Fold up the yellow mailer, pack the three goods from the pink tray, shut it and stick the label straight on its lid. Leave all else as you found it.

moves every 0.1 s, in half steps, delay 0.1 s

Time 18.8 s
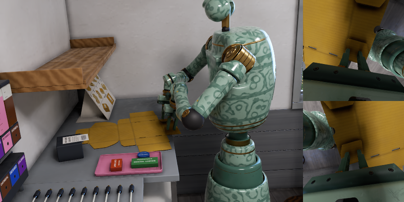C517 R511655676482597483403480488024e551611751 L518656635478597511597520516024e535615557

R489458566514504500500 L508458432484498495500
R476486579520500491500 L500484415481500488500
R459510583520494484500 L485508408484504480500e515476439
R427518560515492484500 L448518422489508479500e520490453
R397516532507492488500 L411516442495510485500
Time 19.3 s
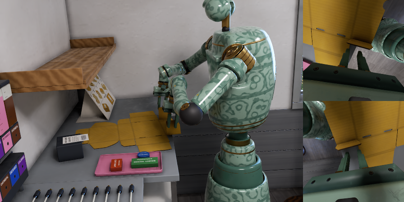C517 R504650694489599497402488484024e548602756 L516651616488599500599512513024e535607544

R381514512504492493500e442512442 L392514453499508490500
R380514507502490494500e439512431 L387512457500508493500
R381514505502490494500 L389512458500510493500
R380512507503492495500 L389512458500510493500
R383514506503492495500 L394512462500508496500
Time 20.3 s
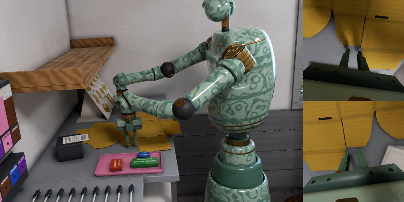C517 R452661699503600500404503471024e519596715 L468662596503600500600497499024e527604556

hold
R498508499 L497504501
hold
hold
R498506492501496498500 L496504507500502500500
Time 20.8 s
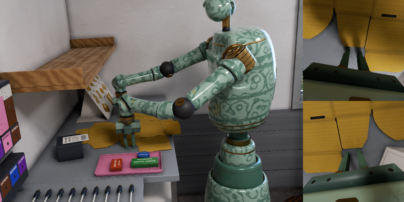C517 R451661699502600500404502471023e519596715 L467663596502600500600498499023e527604557

R498504485501494498500 L493504515499506497500
R498502480501494498500 L494502517
R501500484499496502500 L497500517501504503500
R500500488494496517500 L500498512500504519500
R501496491487498532500 L502496508502502534500
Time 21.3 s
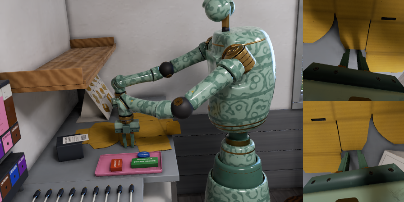C517 R450661697498600500405498468024e521598717 L466663598498600499600502495024e527605557

R506492490484502540500 L504492509504500543500
R507494488490522531500 L506494513503478533500
R509494486495542516500 L507494516502456515500
R505482484497536501500 L505482515502462501500
R502468485498518492500 L500468514504482493500
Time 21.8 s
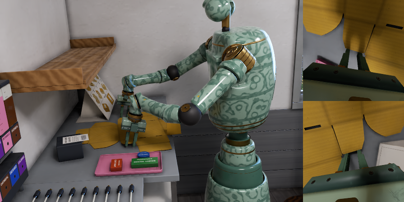C517 R451659696477597499403477489024e529605730 L467661599478597495596523516024e532608551

R503456476497502493500 L499456523504498493500e483488515
R504454467498496496500 L498454529504504498500
R507458452496494500500 L496456547504506500500
R509466437494496498500 L494464562
R512482420489498498500 L491482577509502501500
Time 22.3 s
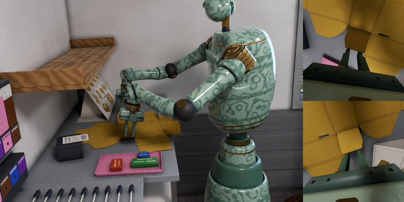C517 R452648689480598497403480488024e526601728 L466650606480598497597520516024e528605554

R512496418487498499500 L490496583513502501500
R511512422484498499500 L490512579517502503500
R512526429482498498500 L491526570518504505500
R510542443487498499500 L494542555
R507550459 L495550542
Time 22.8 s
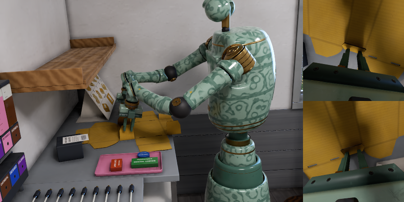C517 R455652669482597484403480489024e525605719 L463654626479597510597520516024e525607568

R503542476 L498542525502500501500
R502522489 L501524510
R502508497
R503500499 L501500498
R500478512 L502478489
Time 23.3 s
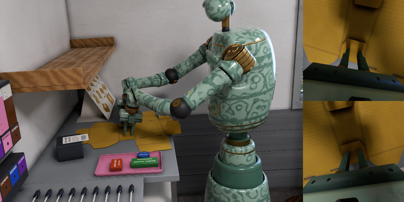C517 R455658666482597484403480489024e525607716 L463660629478597511597520516024e526609572

R497452527 L504452474
R493442548506502502500 L508442450493498500500
R494452565514502500507 L513452435486496496503
R509474579521500492500 L521472428484484488500
R531492581522496483516 L531490432489470479504
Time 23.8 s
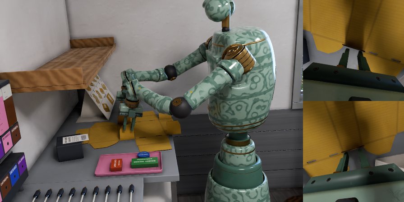C517 R455647679483598492402482488031e524602724 L465649617481598503596518519027e525605562

R569504560515496484500 L539500456497452482500
R604508535506498487516 L545500486504436490504
R624512521502500489500 L549500505507428497500
R628512519501500491515 L547500511507426500510
R626514518501500491500 L545504514508428498500
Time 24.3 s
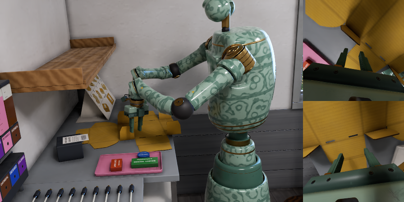C517 R480649690493600499401493485078e535604741 L477649613489599498573509568045e527605557

R626514518502500489515 L541506514508428498519
R625514512502500489500 L538512519508426498500e506510502
R616514504499500490500 L533516523508426498528e506514509
R581518480500500493500 L527522529508428498500e507516516
R544522457 L519530531507430500509
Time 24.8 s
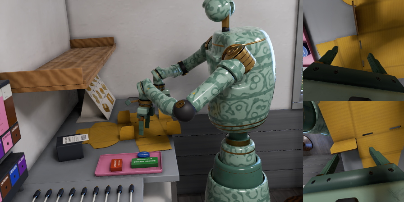C517 R508653691499600500401499485093e546604753 L486652618491600498515503599092e528607557

R519518458 L511546524506446499500
R508510476 L509558515504466500500
R504502490 L507546507502484501500
R502500497 L503524502
L500516500
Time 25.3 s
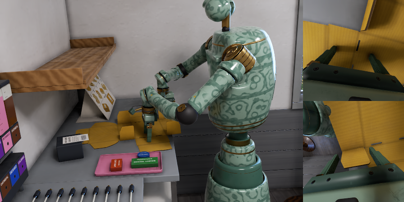C517 R511656685500600500401500485093e544606749 L488662622491600498487500599100e531612561

hold
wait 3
R497500501
R494500501
hold
hold
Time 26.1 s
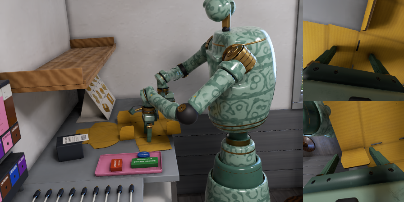C517 R510656685500600500401500485093e544607749 L488662622492600499487500599100e531612561

hold
R497500501500500500490 L500520500
R496500502500500500469 L500522500
hold
hold
hold
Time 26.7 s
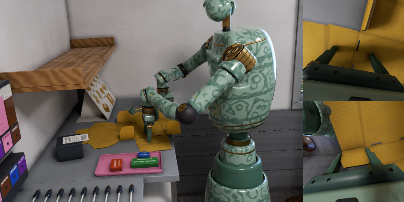C517 R510656685500600500401500485070e544606749 L487662622491600499486500599100e531612561

R494500501501500498500
R492498502501500487490
R490494501504502474500
R484490499507500459500
R482486498509502444500 L501524498
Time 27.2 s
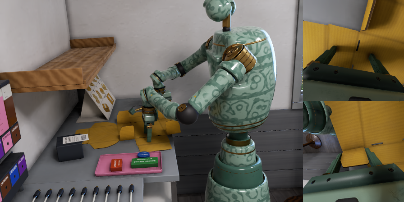C517 R509654685519598503403519485070e537603745 L487662622491600498486500599100e531612561

R478486498509502433500
R476488497509502433510
R479492496505502458509
R488496497501502487500
hold
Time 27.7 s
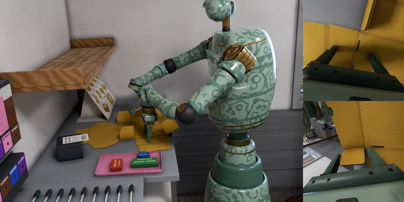C517 R506651685559581508420559488079e524594731 L487662622491600499486500599100e531612561

R493500500
R485490498500500504500
R472480496500500512500
R457472494498500522500e498492503
R446470492496500528500
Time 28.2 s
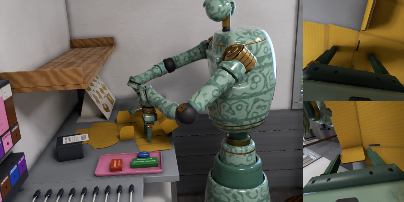C517 R502648684554584508417554487080e523593731 L487662622491600499486500599100e531612561

R437474491495500535500
R433480491494500539500
R434492492493500541500
R437500491494500539500
R439510492496500536500
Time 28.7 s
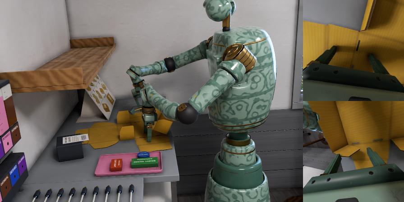C517 R486642682522597503404522485079e524594732 L487662622491600499486500599100e531612561

R446518492496500528500e512536489 L501524498501500503500
R465516495498500518500 L502522497498500518500
R485510498 L502520497495502535500
L502520497494502543500
R496502500 L504520498494502539500
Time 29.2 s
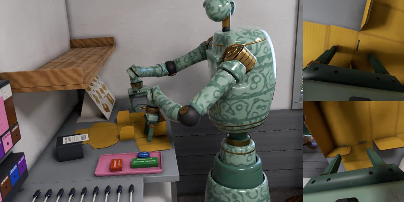C517 R479644681510600502402510485079e525598730 L487661622474596496486500599100e533614559

R491476499499500502500 L504520498498502522500
R479452496498500503512
R443458490498500506500
R405482485499500509513
R386500482498500511500
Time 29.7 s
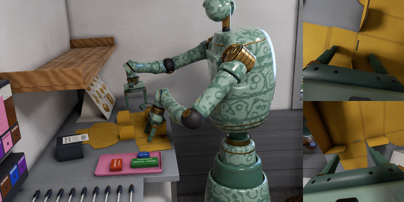C517 R470636680507600501401507485102e522593728 L487661622460592494486500599100e536617558

R390516483498500511500
R423548487499500509500
R459578493500500507500
R484584499
R493570500
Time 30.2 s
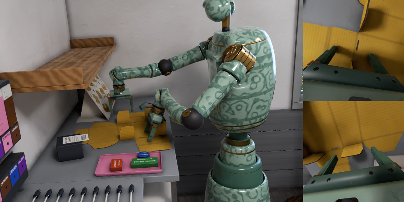C517 R451649677501600500401501485103e517592706 L487661622460592494486500599100e536617558

R498546499
R498524499
R498510499
hold
hold
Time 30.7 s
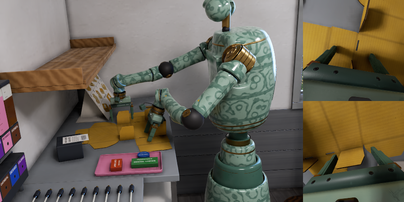C517 R451656677500600500401500485103e517594704 L487661622460592494486500599100e536617558

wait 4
R499502497
hold
hold
hold
R503500499500500500481
R506500499500498500460
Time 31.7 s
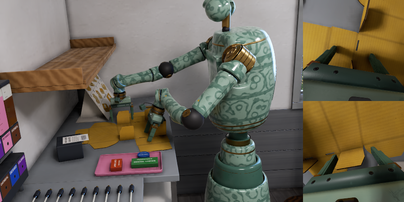C517 R451656676500600500401500485091e517595705 L487661622460592494486500599100e536617558

R506502499
hold
hold
R501500498499498502500
R504498498499498513490
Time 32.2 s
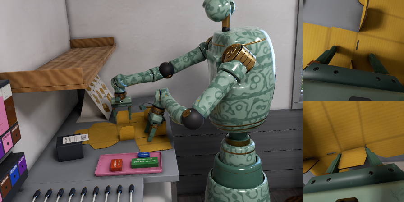C517 R451656676499600500401499485070e518596706 L487661622461592494486500599100e536617558

R506494499497498527500
R512490500492498542500
R516488501490498553500
R519488500491498556500
R517492499491498549510
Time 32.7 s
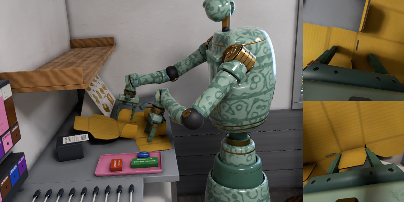C517 R454652677461592495409460486070e530607728 L488661622461592494486500599100e536616558

R513496499494496529508
hold
hold
hold
hold
R511490502502500494500
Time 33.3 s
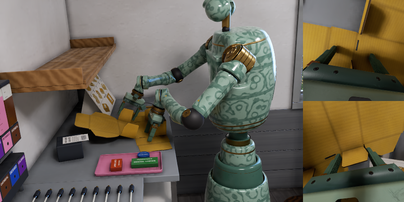C517 R456652677449586491415448486079e534610733 L488661622461592495487500599100e536616558

R521478504503500488500
R537466505505500473500
R550462508507500459500
R558464509507500452500
R561472508508500450500
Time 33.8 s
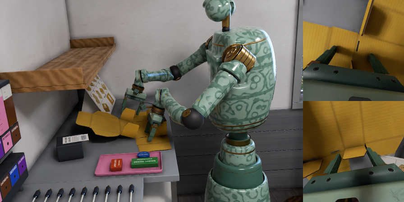C517 R464644679469595495406468485079e530603733 L488661622461592495487500599100e536616558

R563486509508500453500
R563498509507500459500
R562516511506500468500
R556528509502500478500
R536534506501500487500
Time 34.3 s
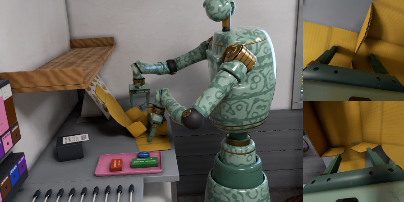C517 R480639681499600500401499484078e527596736 L488661623460592495487500599100e536616558

R517536503502500494500
L500522496500498500500
R501530503
hold
hold
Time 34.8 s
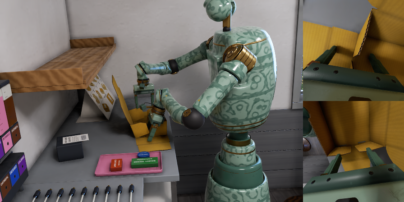C517 R483641681498600500401498483077e528597737 L488661623460591495487500599100e536616558

R502520501502506494500
R507512500502510494500
R513512501501508491500 L500522496
R517516503501504487500
R519518503501502487500 L500522496
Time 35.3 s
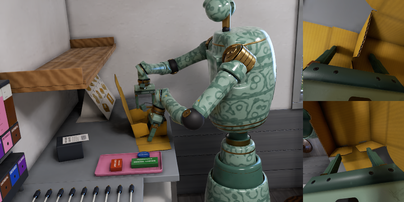C517 R485641681500600500401500487078e529597738 L488661622460592495487500599100e536617558

R517518503502502489500
R511518502501502491500
R503518502
hold
hold
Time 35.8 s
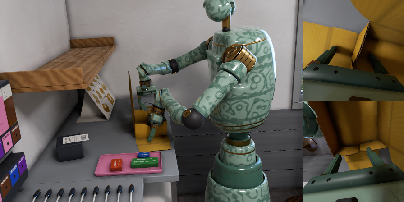C517 R489643682505600500401505488077e529597739 L488661623460592495487500599100e536616558

R497512501
hold
L502516497500498500477
L507488497500500500500
L513452501499506497477
L522418509493530484500
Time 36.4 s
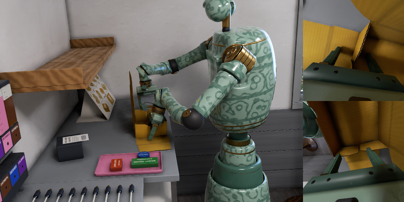C517 R489643682505600500401505488078e529597739 L489657622461592495488500599063e536616557

L532408518489556469495
L527424522489576469500
L515450521492588479497
L504472519499592487500e497496501
L496484521504594493497e510516504
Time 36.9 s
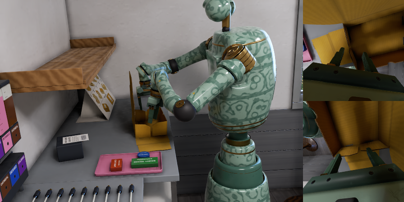C517 R489643682505600500401505488078e529597739 L495640627481598507553504585055e528607557

L493496522508594498500e516524508
L491504522511592502500e521528508
L488516526519588507500e531540510
L489532529529582511500e542552512
L492562531539552510500e566570511
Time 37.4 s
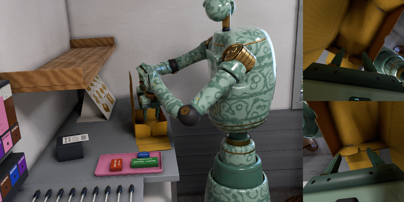C517 R489643682505600500401505488078e529597739 L493643634495594533598499519052e535616560

L495588527541522509497e582576512
L497588517527504505500e569558510
L497570505e543532511
L498550503
R498508506501500498497 L498536506
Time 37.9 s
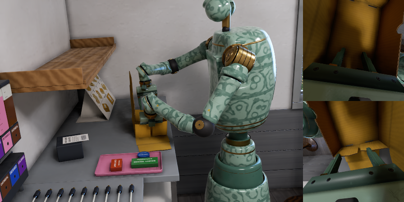C517 R489643682505600500401505488078e529597739 L492660638496586551599499510049e548628563

R498488522 L501532506499500502500
R495470549501500498492 L502528504
R483478586499498502500e527488548
R472504615499498502492
R466528630499496502500
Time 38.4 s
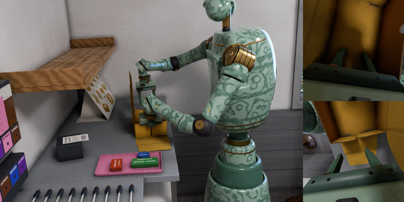C517 R486639698504600500401504487059e535595748 L492661638496586551599499510049e548628563

R460540626500496504492
R457562610500496504500
R454580592501496506500
R464582560
R479574534
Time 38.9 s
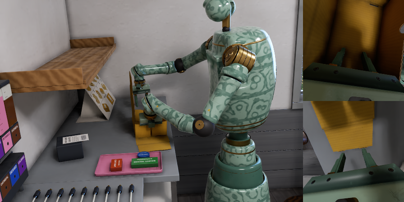C517 R477655724502600500401502483051e542601752 L492661638496586551599499510049e548628563

R491550511
R494526501
R497510498
hold
hold
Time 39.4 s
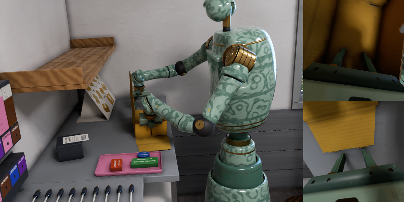C517 R476661726501600500401501483051e543603751 L492661638496586551599499510049e548628564

R495508492499496497500
R492506486499492497500
R493504481
R496502481499496502500
R498498485495498518500
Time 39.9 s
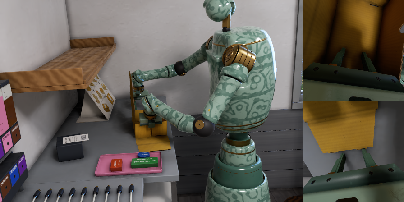C517 R475661725500600501402501480051e542603750 L492661638496586551599499510049e548628563

R499494483490502534500
R503492481492518528500
R506498480491534514500
R505498482478534505500e522508509
R503494483461524499500
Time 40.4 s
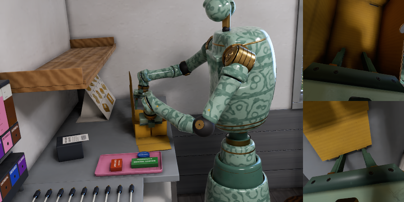C517 R475660724481598497402481500051e552605756 L492661638496586551600499510049e548628563

R499490478447498476500
R497486472439478454500
R495470466428490457500
R496458465424518466500
R501448465441536470500
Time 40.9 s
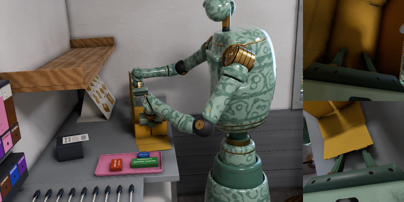C517 R476653719508583445401511502052e544602752 L492661638496586551599499510049e548628563

R502440466463542465500
R505438465490544460500
R508442465508548458500
R511444453519552455500
R515448439522554455515
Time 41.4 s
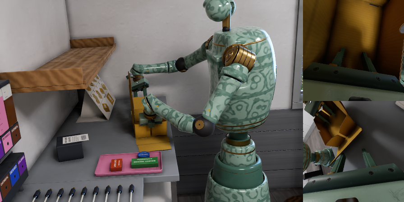C517 R479638710507576435419542541051e546597757 L492661638496586551599499510049e548628563

R517458428519556458500
R516474422512558463516
R512496418504556467500
R508518415497550475500
R505538418490540482500
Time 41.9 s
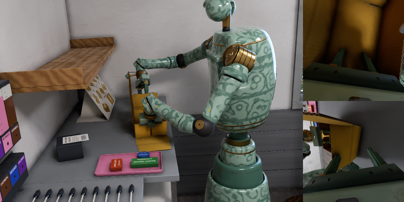C517 R483633689501580440465556575082e545594758 L492661638496586551599499510049e548628563

R500548425489530488484
R497550444503520499500
R494546465527516510477
R493542484552516519500
R492538497568516524486e462498467
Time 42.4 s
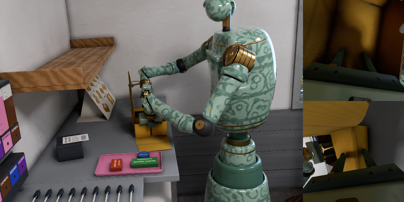C517 R483645677487587453480544587051e542599753 L492661638496586551599499510049e548628563

R490536505572518529500
R485538505563518531490
R477538509538514529493
R474540507511504524500
R480538509500500514500
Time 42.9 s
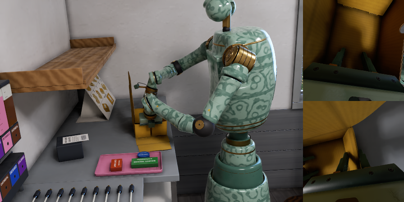C517 R479653678460592495488500599031e536602744 L492661638496586551599499510049e548628564

R490528508
R494522506
R496518507501500498491
R497512512
R497508517503500499469
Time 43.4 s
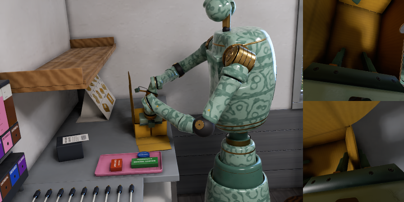C517 R478656678458590494488501599027e538604744 L492661638496586551599499510049e548628564

R495506518
R497506517506500499500
R497506512
hold
R498504503
